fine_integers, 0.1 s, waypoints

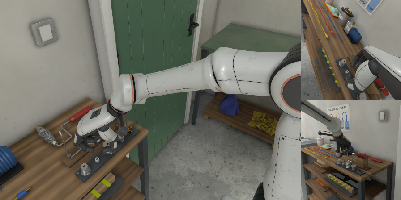R 603 4 77, -1 0 -100, 91 41 -1, 10, tips 24 44 155, 25 90 156, 9 62 105, -14 57 93, -31 56 85. Camera 204 350 696, 38 -69 -62, -88 -47 -2
60350,366,7668,-16989,-26389,90,1046,2448,4391,15492,2468,8955,15622,885,6180,10539,-1364,5672,9326,-3051,5574,8484

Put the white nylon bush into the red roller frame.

61912,63,4378,-17021,-26412,56,985,2441,4396,15500,2466,8910,15591,871,6197,10586,-1370,5671,9326,-3030,5575,8499
